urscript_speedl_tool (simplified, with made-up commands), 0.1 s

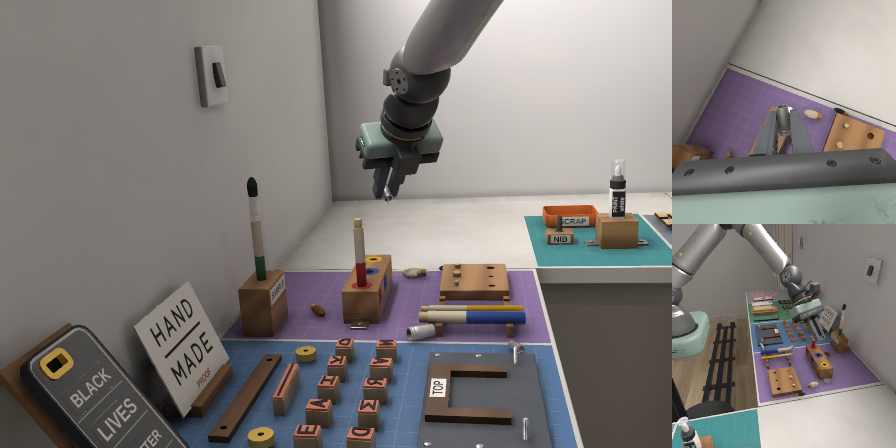R 61 210 1019, -19 78 60, 96 2 28, 13. Base. Camera 374, -2 25 97, 100 7 0

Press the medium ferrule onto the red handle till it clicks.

speedl(in_tool([0.004, -0.071, -0.102, 0.71, 0.62, -0.68]), a=5)
rq_move(254)
set_base([0.000, 0.000, 0.00])
